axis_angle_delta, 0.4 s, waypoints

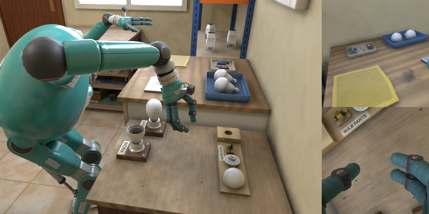R 463 -464 119, 36 -21 -91, -78 -60 -17, 38, tips 0 -28 145, 12 27 147, -12 27 147. L 442 275 285, 75 -66 -7, -66 -73 -15, 126, tips 0 75 145, 12 -74 147, -12 -74 147. Base. Camera 235 -1091 538, 19 86 -48, 98 -22 0

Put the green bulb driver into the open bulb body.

right position: 5.1 -1.0 -0.6; rotation: -0.33 0.21 0.92 53.3; thumb: 0.0 0.0 0.0; index: 0.0 0.0 0.0; middle: 0.0 0.0 0.0
left position: 0.0 0.0 0.0
base: 0.0 0.0 0.0
